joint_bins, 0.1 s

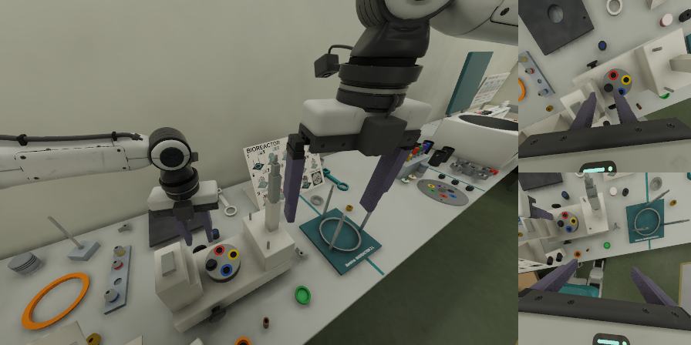R joints 131 43 -96 115 126 -98 73, 335 -162 1160, 0 0 -100, 0 -100 0, 128. L joints 104 28 -103 100 101 -81 72, 445 95 975, 1 0 -100, 3 -100 0, 41. Torso joints 386. Base. Head -9 35. Camera 156 -14 1372, 81 -13 -58, -16 -99 0

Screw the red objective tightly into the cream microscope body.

128 128 128 128 128 128 128 255 127 131 128 117 128 126 128 95 128 128 128 128 128 128
